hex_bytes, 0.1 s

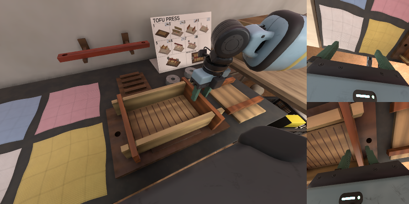R 186 308 292, 0 100 1, 93 0 38, 44. L -469 166 33, 0 100 0, 93 0 37, 110. Base. Head -22 50. Camera 410, 0 77 64, 100 0 0

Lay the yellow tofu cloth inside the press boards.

7FC7FE74F8008008009A2800800800800800800000800800800800800
